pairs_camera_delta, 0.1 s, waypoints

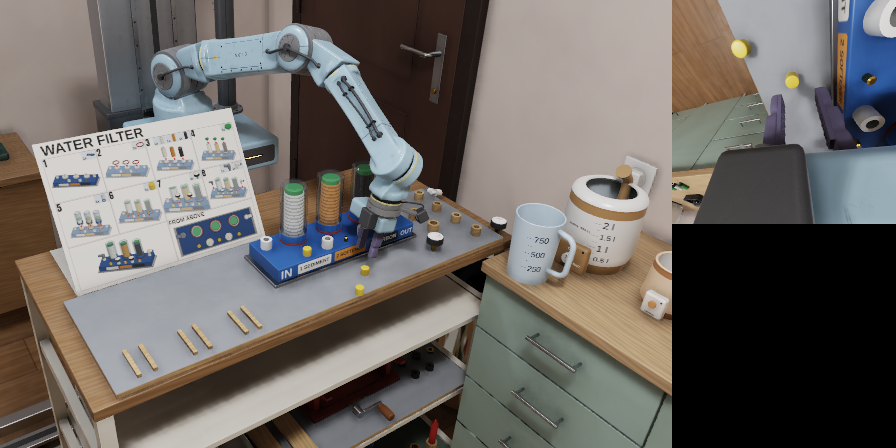R 73 54 1312, -22 89 41, -54 -46 70, 31. Base. Camera 1584, 5 -86 -51

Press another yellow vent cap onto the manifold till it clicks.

position x=+0 y=+11 z=+6 rotation rx=-0.3 ry=-2.3 rz=-1.0 | base forward=+0 left=+1 turn_left=+0.0
